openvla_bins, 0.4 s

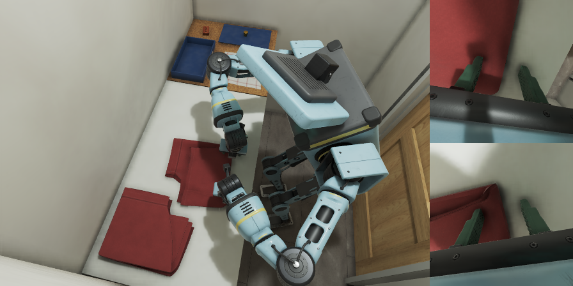R 76 43 1193, -1 27 96, 99 14 -3, 60. L 50 211 1088, -1 30 95, 99 15 -4, 59. Base. Camera 1059, 0 -52 -85

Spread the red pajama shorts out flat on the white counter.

128 128 128 128 128 128 139 128 128 128 128 128 128 136 121 129 130
